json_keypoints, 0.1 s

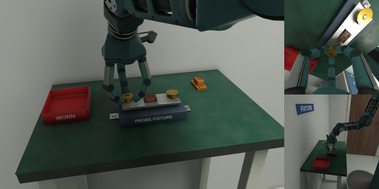R 332 350 58, 0 -1 -100, -79 -62 0, 24, tips 0 -21 152, 17 10 152, -18 10 152. Base. Camera -102 129 326, 81 34 -48, 37 -93 -4
{"arm": {"points": [331.8, 350.9, 177.9, 349.0, 363.7, 57.8, 314.5, 336.7, 58.0], "thumb": [0.0, -20.5, 151.9], "index": [17.2, 9.9, 152.1], "middle": [-17.6, 10.2, 151.7]}, "base": [0.0, 0.0, 0.000]}

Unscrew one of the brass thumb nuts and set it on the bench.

{"arm": {"points": [333.3, 351.2, 178.8, 352.2, 362.8, 58.7, 314.1, 338.2, 58.9], "thumb": [0.0, -20.9, 151.7], "index": [17.4, 9.5, 151.5], "middle": [-18.6, 11.2, 151.7]}, "base": [0.0, 0.0, 0.001]}
